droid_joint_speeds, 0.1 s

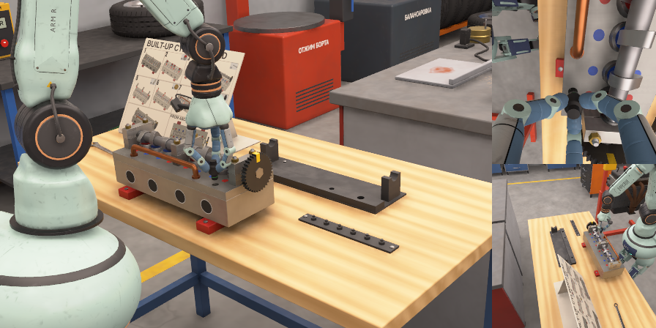R joints 32 -2 139 8 36 -1, 231 -155 145, 0 0 -100, 79 -62 0, 15, tips 0 -16 146, 13 8 146, -14 8 146. Torso joints 244. Base. Camera -793 -885 655, 78 50 -38, 51 -86 -6

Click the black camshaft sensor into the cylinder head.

[0.02, 0.06, 0.02, 0.02, -0.07, -0.04, 1.00, 0.000, 0.000, 0.000, 0.000, 0.000, 0.000, 0.000, 0.000, 0.000, 0.000, 0.000, 0.000, 0.00]
